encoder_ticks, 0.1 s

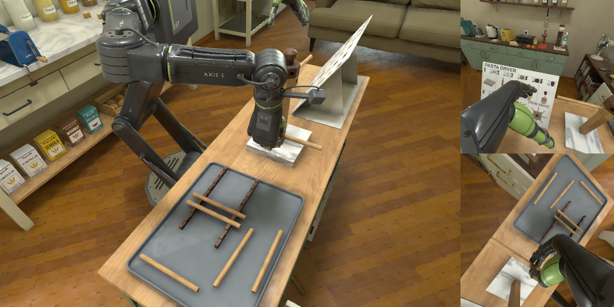R joints 99 61 -103 77 102 -82 117, 527 -373 1003, 15 68 -71, -16 -69 -70, 7, tips 15 30 124, 24 53 126, 6 53 125, -10 42 57, -22 42 52. L joints -44 141 53 130 54 -46 143, 465 53 1141, 21 -62 -76, -95 -31 -1, 96, tips 15 12 123, 21 -106 124, 4 -106 125, -13 -107 122, -28 -104 102. Torso joints 458. Base. Camera 589 -935 1486, -24 67 -70, 95 30 -3
3171,2741,874,2922,3210,1111,3382,7,15,30,124,24,53,126,6,53,125,-10,42,57,-22,42,52,1544,3648,2647,3530,2660,1528,3675,96,15,12,123,21,-106,124,4,-106,125,-13,-107,122,-28,-104,102,458,0,0,2048

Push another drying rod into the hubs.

3167,2684,903,2869,3269,1121,3388,0,15,38,122,23,49,124,6,49,123,-10,43,57,-22,42,52,1548,3648,2647,3529,2666,1528,3672,96,15,12,123,21,-106,124,4,-106,125,-13,-107,122,-28,-104,102,457,0,0,2048
